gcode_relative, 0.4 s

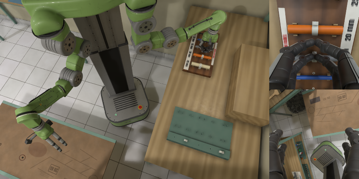R 420 -420 138, 30 -3 -95, -72 -66 -21, 126, tips 18 -74 147, 18 74 147, -18 74 147, -18 -74 147. L 93 640 56, 12 -9 -99, -58 -81 0, 0, tips 18 7 146, 18 -6 146, -18 -7 146, -18 8 145. Base. Camera 701 25 1094, -41 6 -91, 28 96 -7

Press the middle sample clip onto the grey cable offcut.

T2 G91 G1 X16.8 Y-4.4 Z52.2 A-0.6 B-0.9 C2.2 S17.3
T2 M100 (thumb) 0.0 13.5 1.5
T2 M100 (index) 0.0 -16.7 2.3
T2 M100 (middle) 0.0 -16.0 2.6
T2 M100 (ring) 0.0 12.2 2.1
